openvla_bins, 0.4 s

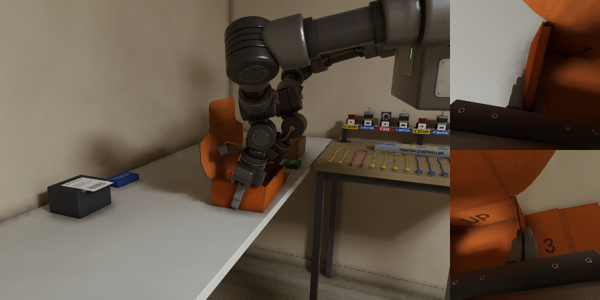R 94 73 1185, -58 71 40, 36 -22 91, 2. L 32 144 984, -30 89 34, 37 -22 90, 9. Base. Camera 1191, 0 -97 -23

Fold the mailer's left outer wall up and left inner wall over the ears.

127 128 128 128 127 127 31 128 128 128 127 128 128 0 128 128 128
